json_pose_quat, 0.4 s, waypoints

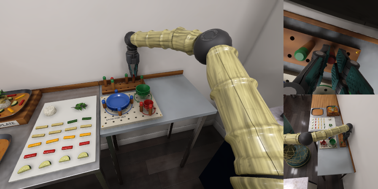R 956 -5 76, 0 0 -100, 17 -98 0, 16. Base. Head -4 39. Camera 136 -6 549, 77 -5 -63, -7 -100 0
{"arm": {"position": [0.956, -0.005, 0.076], "rotation": [0.001, 0.996, 0.087, -0.001], "gripper": 0.016}, "base": [0.000, 0.000, 0.000], "head": [-0.070, 0.681]}

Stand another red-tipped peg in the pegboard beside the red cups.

{"arm": {"position": [0.957, -0.004, 0.083], "gripper": 0.000}}
